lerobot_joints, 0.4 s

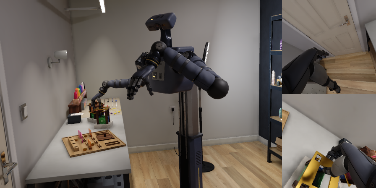R joints -40 50 57 71 65 -54 -14, 217 -789 170, -5 -1 -100, 78 -62 -4, 26, tips 14 24 126, 21 65 125, 4 65 126, -13 81 122, -28 83 109. L joints 40 63 -13 129 64 -100 40, 457 319 435, 0 0 -100, -100 0 0, 96, tips 15 12 123, 21 -106 124, 4 -106 125, -13 -107 122, -28 -104 102. Torso joints 910. Base. Camera 1071 1307 625, -52 -84 -16, -84 54 -6
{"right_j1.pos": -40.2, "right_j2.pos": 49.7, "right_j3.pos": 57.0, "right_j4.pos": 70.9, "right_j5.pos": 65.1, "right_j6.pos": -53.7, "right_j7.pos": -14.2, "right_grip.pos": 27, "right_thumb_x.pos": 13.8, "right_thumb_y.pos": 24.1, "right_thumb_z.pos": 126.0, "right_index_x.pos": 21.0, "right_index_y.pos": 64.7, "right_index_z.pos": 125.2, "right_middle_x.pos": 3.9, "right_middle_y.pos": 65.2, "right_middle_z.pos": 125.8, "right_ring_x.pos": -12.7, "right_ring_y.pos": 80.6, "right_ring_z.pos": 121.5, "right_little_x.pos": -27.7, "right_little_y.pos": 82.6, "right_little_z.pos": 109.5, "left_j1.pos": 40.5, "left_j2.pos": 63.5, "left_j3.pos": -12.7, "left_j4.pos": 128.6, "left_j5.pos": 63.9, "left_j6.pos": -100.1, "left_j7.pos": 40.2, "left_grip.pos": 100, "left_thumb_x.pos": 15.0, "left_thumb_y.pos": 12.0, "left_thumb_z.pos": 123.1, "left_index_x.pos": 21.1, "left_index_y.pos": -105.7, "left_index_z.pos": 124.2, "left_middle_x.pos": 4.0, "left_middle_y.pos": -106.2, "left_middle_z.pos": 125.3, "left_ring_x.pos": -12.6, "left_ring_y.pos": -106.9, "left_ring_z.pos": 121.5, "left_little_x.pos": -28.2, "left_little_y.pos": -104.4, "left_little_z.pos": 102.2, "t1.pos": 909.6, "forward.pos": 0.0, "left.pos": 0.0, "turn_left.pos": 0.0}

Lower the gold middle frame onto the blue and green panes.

{"right_j1.pos": -39.0, "right_j2.pos": 49.3, "right_j3.pos": 55.4, "right_j4.pos": 69.4, "right_j5.pos": 65.1, "right_j6.pos": -52.4, "right_j7.pos": -15.3, "right_grip.pos": 11, "right_thumb_x.pos": 14.8, "right_thumb_y.pos": 48.2, "right_thumb_z.pos": 119.6, "right_index_x.pos": 20.4, "right_index_y.pos": 51.5, "right_index_z.pos": 121.1, "right_middle_x.pos": 5.2, "right_middle_y.pos": 53.8, "right_middle_z.pos": 121.8, "right_ring_x.pos": -12.6, "right_ring_y.pos": 80.7, "right_ring_z.pos": 121.6, "right_little_x.pos": -27.6, "right_little_y.pos": 82.8, "right_little_z.pos": 109.4, "left_j1.pos": 40.3, "left_j2.pos": 63.6, "left_j3.pos": -12.6, "left_j4.pos": 128.7, "left_j5.pos": 63.9, "left_j6.pos": -100.0, "left_j7.pos": 40.1, "left_grip.pos": 100, "left_thumb_x.pos": 15.0, "left_thumb_y.pos": 12.0, "left_thumb_z.pos": 123.1, "left_index_x.pos": 21.1, "left_index_y.pos": -105.7, "left_index_z.pos": 124.2, "left_middle_x.pos": 4.0, "left_middle_y.pos": -106.2, "left_middle_z.pos": 125.3, "left_ring_x.pos": -12.6, "left_ring_y.pos": -106.9, "left_ring_z.pos": 121.5, "left_little_x.pos": -28.2, "left_little_y.pos": -104.4, "left_little_z.pos": 102.2, "t1.pos": 909.7, "forward.pos": 0.0, "left.pos": 0.0, "turn_left.pos": 0.0}
